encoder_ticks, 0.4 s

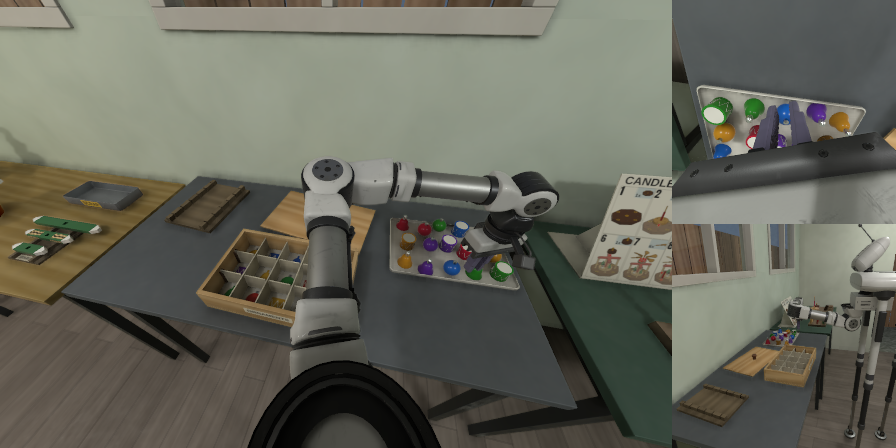R joints -13 102 89 107 79 88 71, 607 -314 114, 1 1 -100, -27 96 0, 16. Torso joints 627. Base. Camera 251 6 582, 71 6 -70, 8 -100 0
1897,3208,3055,3261,2946,3053,2853,16,627,0,0,2048

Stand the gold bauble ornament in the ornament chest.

1897,3208,3055,3262,2946,3053,2853,16,627,0,-55,2073
